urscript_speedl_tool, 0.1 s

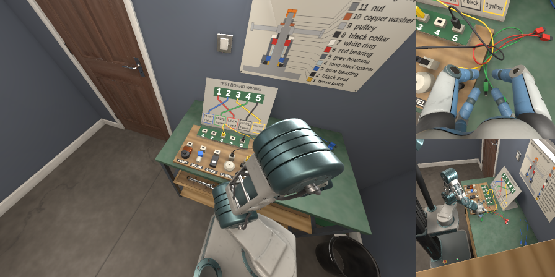R 287 633 333, 0 84 55, 71 39 -59, 44, tips 0 -32 157, 31 0 157, 0 31 158, -31 0 158. Base. Head 20 52. Camera 706, 0 79 61, 100 0 0

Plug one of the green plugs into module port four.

speedl(in_tool([-0.049, 0.055, 0.052, -0.07, -0.04, 0.04]), a=5)
rq_move(197)
set_thumb([0.000, 0.016, 0.000])
set_index([-0.014, 0.000, 0.000])
set_middle([0.000, -0.013, 0.000])
set_ring([0.012, 0.000, 0.000])
set_base([0.000, 0.000, 0.00])
set_head([0.00, 0.00])
